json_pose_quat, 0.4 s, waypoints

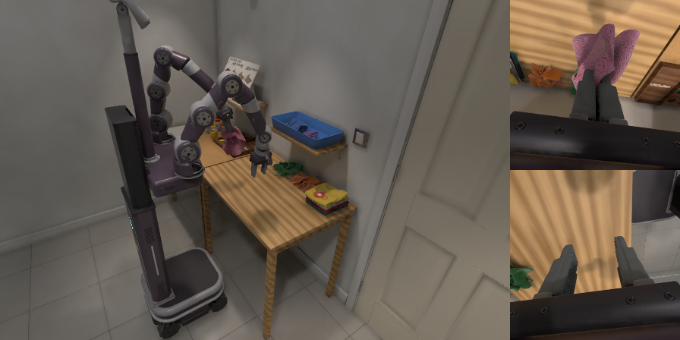R 389 -241 237, 0 18 -98, -100 -1 -1, 49. L 375 31 371, 30 0 -95, 0 100 0, 8. Base. Camera -288 -1237 951, 48 72 -50, 84 -54 2
{"right": {"position": [0.389, -0.241, 0.237], "rotation": [0.064, -0.708, 0.701, 0.061], "gripper": 0.049}, "left": {"position": [0.375, 0.031, 0.371], "rotation": [0.152, -0.001, 0.988, 0.001], "gripper": 0.008}, "base": [0.000, 0.000, 0.000]}

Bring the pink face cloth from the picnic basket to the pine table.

{"right": {"position": [0.389, -0.241, 0.152]}, "left": {"position": [0.375, 0.031, 0.286], "rotation": [0.152, -0.003, 0.988, 0.001], "gripper": 0.004}}
